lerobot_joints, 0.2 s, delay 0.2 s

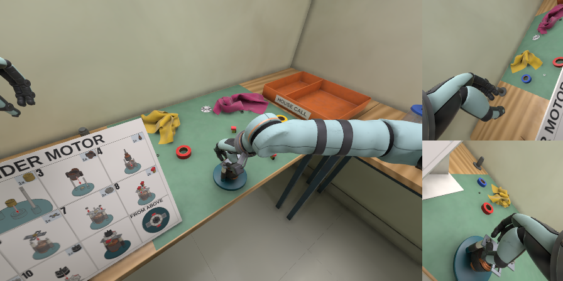R joints 85 61 -75 118 77 -67 72, 506 -90 93, 0 0 -100, 85 53 0, 6, tips 14 26 90, 15 52 91, 5 37 62. L joints 126 97 -88 116 118 -94 82, 484 307 327, 0 0 -100, -99 -12 0, 23, tips 13 -22 104, 20 -57 105, 5 -57 106. Torso joints 201. Base. Camera 176 -8 506, 72 -8 -69, -10 -100 2
{"right_j1.pos": 85.1, "right_j2.pos": 61.3, "right_j3.pos": -74.5, "right_j4.pos": 118.0, "right_j5.pos": 76.5, "right_j6.pos": -67.5, "right_j7.pos": 71.6, "right_grip.pos": 8, "right_thumb_x.pos": 14.5, "right_thumb_y.pos": 25.7, "right_thumb_z.pos": 89.9, "right_index_x.pos": 15.1, "right_index_y.pos": 52.1, "right_index_z.pos": 90.8, "right_middle_x.pos": 5.4, "right_middle_y.pos": 36.7, "right_middle_z.pos": 61.6, "left_j1.pos": 126.3, "left_j2.pos": 96.5, "left_j3.pos": -88.1, "left_j4.pos": 116.1, "left_j5.pos": 118.3, "left_j6.pos": -93.7, "left_j7.pos": 82.3, "left_grip.pos": 28, "left_thumb_x.pos": 12.8, "left_thumb_y.pos": -21.7, "left_thumb_z.pos": 104.1, "left_index_x.pos": 20.1, "left_index_y.pos": -57.0, "left_index_z.pos": 105.1, "left_middle_x.pos": 4.9, "left_middle_y.pos": -57.0, "left_middle_z.pos": 105.6, "t1.pos": 200.7, "forward.pos": 0.0, "left.pos": 0.0, "turn_left.pos": 0.0}

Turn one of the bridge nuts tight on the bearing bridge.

{"right_j1.pos": 84.7, "right_j2.pos": 61.3, "right_j3.pos": -75.4, "right_j4.pos": 117.4, "right_j5.pos": 75.8, "right_j6.pos": -65.2, "right_j7.pos": 69.1, "right_grip.pos": 3, "right_thumb_x.pos": 14.4, "right_thumb_y.pos": 28.3, "right_thumb_z.pos": 88.7, "right_index_x.pos": 15.0, "right_index_y.pos": 48.2, "right_index_z.pos": 90.0, "right_middle_x.pos": 5.3, "right_middle_y.pos": 36.6, "right_middle_z.pos": 60.6, "left_j1.pos": 126.1, "left_j2.pos": 96.4, "left_j3.pos": -88.2, "left_j4.pos": 116.1, "left_j5.pos": 118.0, "left_j6.pos": -93.4, "left_j7.pos": 82.3, "left_grip.pos": 28, "left_thumb_x.pos": 12.8, "left_thumb_y.pos": -21.7, "left_thumb_z.pos": 104.1, "left_index_x.pos": 20.0, "left_index_y.pos": -56.9, "left_index_z.pos": 105.0, "left_middle_x.pos": 4.9, "left_middle_y.pos": -57.1, "left_middle_z.pos": 105.5, "t1.pos": 201.6, "forward.pos": 0.0, "left.pos": 0.1, "turn_left.pos": 0.0}
